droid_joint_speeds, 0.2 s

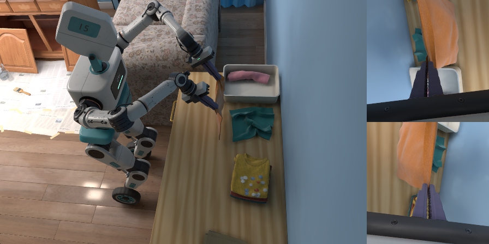R joints 123 26 -111 85 -88 62 -31, 639 -99 285, 58 11 -80, 81 0 59, 4. L joints 123 27 -111 86 -86 59 -33, 638 96 285, 58 -16 -80, -81 0 -58, 4. Torso joints 304. Base. Camera 768 -1082 1493, -18 58 -79, 98 14 -11

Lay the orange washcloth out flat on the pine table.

[0.00, 0.00, 0.00, 0.00, 0.00, 0.00, 0.00, 0.99, 0.00, 0.00, 0.00, 0.00, 0.00, 0.00, 0.00, 0.98, 0.000, 0.000, 0.000, 0.00]
